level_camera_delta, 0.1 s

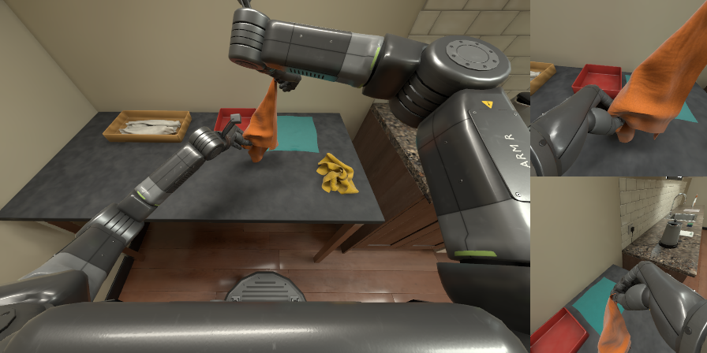R 40 234 540, -15 76 64, 95 -8 31, 0, tips 13 44 124, 21 48 125, 4 49 125, -13 47 122, -28 49 109. L -60 464 513, 62 74 24, 31 4 -95, 0, tips 14 -44 124, 22 -51 126, 4 -46 125, -13 -47 122, -28 -49 109. Base. Head 0 53. Camera 592, 0 80 60, 100 0 0

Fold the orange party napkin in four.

R499507507500489496501t507534482i497481490m502490494r500501500l501500501 L479492497500500507500t505467481i497523489m501509495r500500500l500500500 B500500500
